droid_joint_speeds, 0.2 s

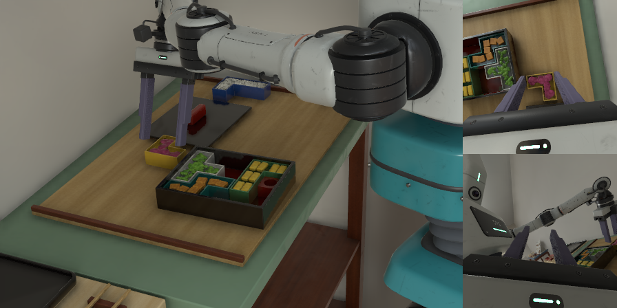R joints -28 6 21 132 -53 82 -32, 263 -117 257, 22 89 39, 77 9 -63, 51. L joints 84 -1 -90 36 -105 102 143, 579 137 70, -11 34 -93, 96 29 -1, 69. Torso joints 405. Base. Camera -433 970 748, 62 -62 -49, -73 -68 -5

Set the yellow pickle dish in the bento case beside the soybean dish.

[0.00, 0.00, 0.00, 0.00, 0.00, 0.00, 0.00, 0.61, 0.00, 0.00, 0.00, 0.00, 0.00, 0.00, 0.00, 0.34, 0.000, 0.000, 0.000, 0.00]
